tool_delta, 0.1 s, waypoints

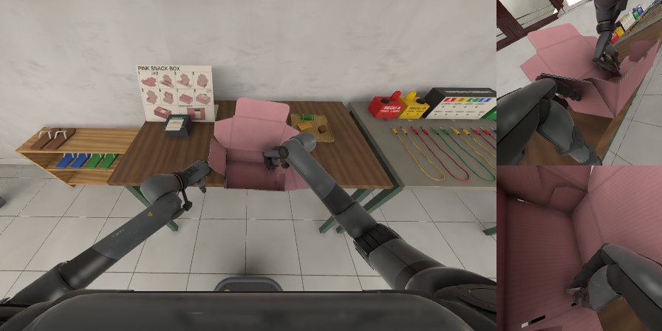R 99 603 475, 0 100 -2, -75 2 66, 0, tips 10 35 123, 23 44 123, 6 46 63, -14 43 56. L -143 557 383, 25 91 34, -53 42 -74, 68, tips 17 13 122, 29 -101 125, 6 -43 75, -13 -40 67. Base. Head 0 52. Camera 1426, 0 78 63, 100 0 0

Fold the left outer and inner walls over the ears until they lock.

R503501515502502499500t509522493i499485492m500500501r500499501 L508497510502495490510t500500500i503478490m500500500r500500499 B500500500
